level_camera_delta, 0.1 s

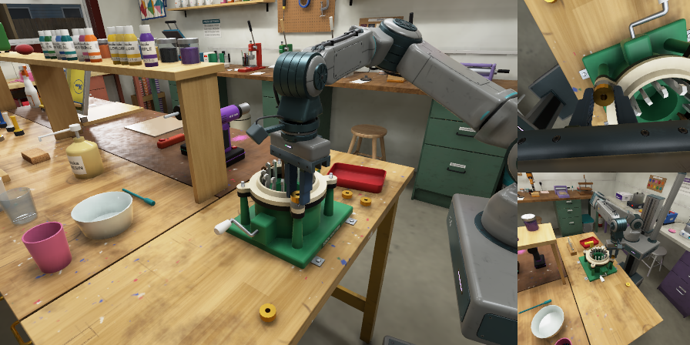R 63 304 509, 0 100 1, -59 0 81, 26. Camera 1312, -2 44 90, 100 4 0

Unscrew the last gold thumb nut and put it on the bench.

R500496500500500500474
